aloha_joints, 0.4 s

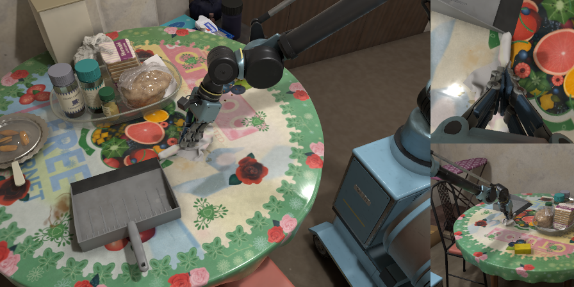R joints -71 26 126 10 66 155, 466 751 27, -3 43 -90, 100 7 0, 2. Camera -241 959 832, 62 -26 -75, -39 -92 0
[-1.246, 0.454, 2.192, 0.174, 1.156, 2.707, 0.02]

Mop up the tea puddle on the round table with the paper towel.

[-1.183, 0.390, 2.233, 0.195, 1.164, 2.639, 0.00]
